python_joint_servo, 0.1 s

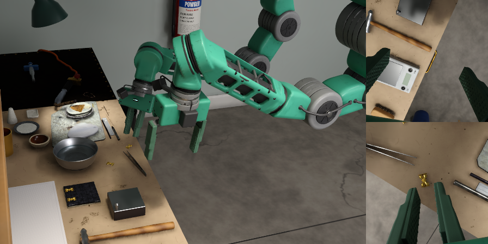R joints -7 -20 40 87 162 104 -68, 478 -119 29, 31 29 -90, 68 -73 0, 21. L joints 4 -17 87 52 117 159 -153, 480 248 219, 10 -10 -99, -99 -13 -9, 104. Torso joints 242. Base. Camera 807 1116 839, -32 -80 -51, -94 34 6
right.servo_j([-0.115, -0.356, 0.704, 1.518, 2.829, 1.820, -1.180])
right.gripper.move(0.021)
left.servo_j([0.078, -0.293, 1.513, 0.913, 2.046, 2.771, -2.678])
left.gripper.move(0.104)
torso.move(0.242)
base.move(0.000, 0.000, 0.000)

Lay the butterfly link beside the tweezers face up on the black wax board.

right.servo_j([-0.139, -0.314, 0.669, 1.469, 2.850, 1.757, -1.138])
